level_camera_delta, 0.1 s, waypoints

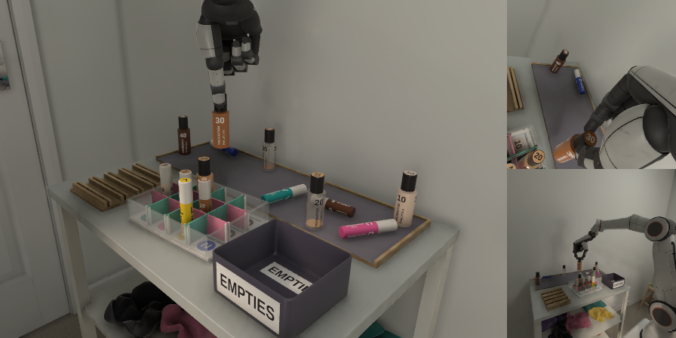R -62 165 770, 2 100 2, 0 -2 100, 8, tips 21 45 176, 23 86 177, 10 64 89, -14 60 80, -31 59 72. Base. Camera 1200, 0 38 92, 100 -1 0

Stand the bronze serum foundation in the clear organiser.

R507515463497493501492t501509497i501491497m500500500r499500501l501500501 B500500500
